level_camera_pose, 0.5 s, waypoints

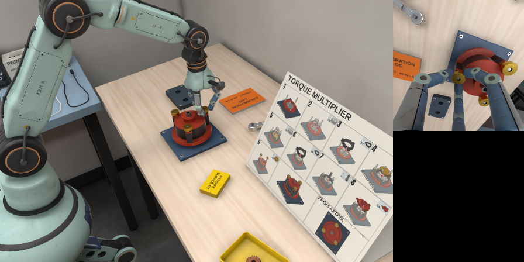R -70 693 988, 1 100 0, -97 1 -26, 25, tips 0 -21 147, 18 10 147, -17 10 147. Base. Camera 791, -8 62 78, 99 14 0
R482673497501600500403501474025t500500500i500500500m500500500 B500500500

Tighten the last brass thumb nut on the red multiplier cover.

R482673497501600500404501528007t500520491i480488488m523486486
